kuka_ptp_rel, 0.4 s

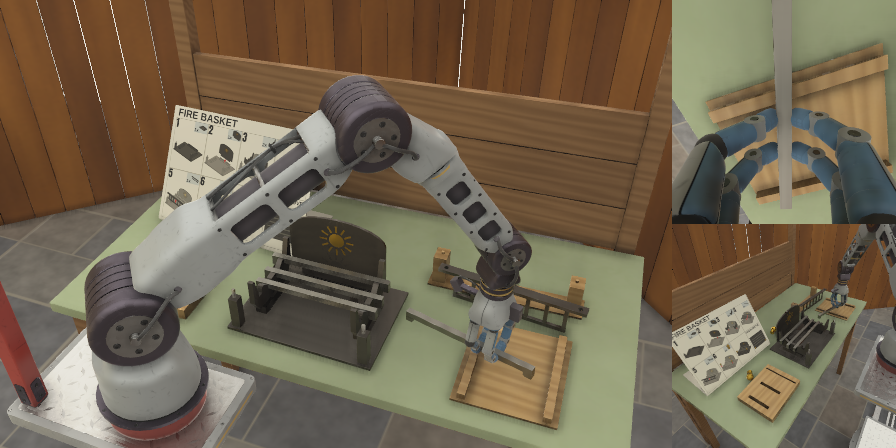R joints 49 53 92 1 35 -34, 620 -462 68, 1 0 -100, 96 -28 1, 7, tips 19 -11 146, 18 12 146, -18 12 146, -18 -11 146. Torso joints 519. Base. Camera -337 -572 1057, 74 32 -59, 38 -93 -4

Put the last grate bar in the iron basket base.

PTP_REL {A1 0.06, A2 0.01, A3 0.00, A4 0.27, A5 -0.08, A6 -0.27}
GRIP(0.0)
SET_base({forward 0.0, left 23.3, turn_left 0.00})
